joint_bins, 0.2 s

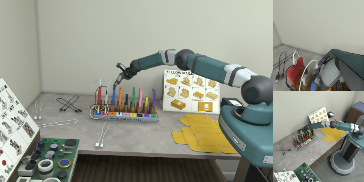R joints 52 78 37 20 52, 596 -636 184, 55 6 -83, -3 -100 -9, 2, tips 19 34 107, 18 57 109, 7 45 63. Torso joints 767. Base. Camera 563 747 707, -8 -93 -37, -99 5 10

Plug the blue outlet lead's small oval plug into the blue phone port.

128 126 131 126 128 0 128 128 128 128 128 128 128 128 128 128 128 128 128
